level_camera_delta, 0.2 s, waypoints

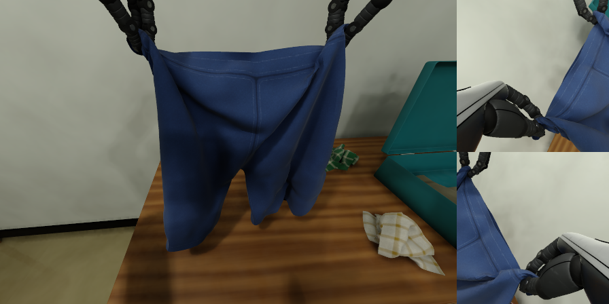R 174 9 306, -12 97 21, -55 -24 80, 0, tips 16 41 125, 22 55 125, 3 50 127. L -130 10 277, 8 97 22, -40 24 -89, 0, tips 16 -46 125, 25 -59 126, 3 -55 127. Base. Head -6 37. Camera 515, 0 60 80, 100 0 0

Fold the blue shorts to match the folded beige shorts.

R498496502504530502501t503532484i498483492m501487493 L498494500504469498500t502468485i495520491m502513493 B500500500 E503495
